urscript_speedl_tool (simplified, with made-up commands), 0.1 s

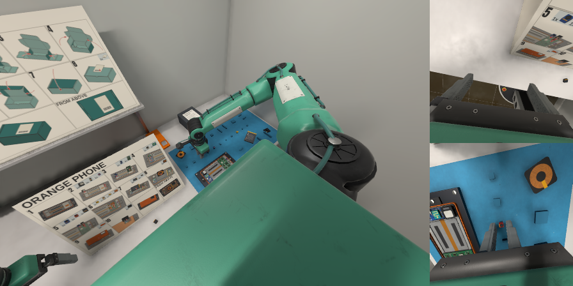R -77 657 410, 0 100 0, -64 0 77, 20. L -455 534 -64, 0 100 0, 73 0 68, 110. Base. Head -42 53. Camera 688, 0 80 60, 100 0 0

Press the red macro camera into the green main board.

right: speedl(in_tool([0.000, -0.001, 0.023, 0.00, 0.00, 0.00]), a=5)
right: rq_move(211)
left: speedl(in_tool([0.000, 0.000, 0.000, 0.00, 0.00, 0.00]), a=5)
left: rq_move(0)
set_base([0.000, 0.000, 0.00])
set_head([0.00, 0.00])
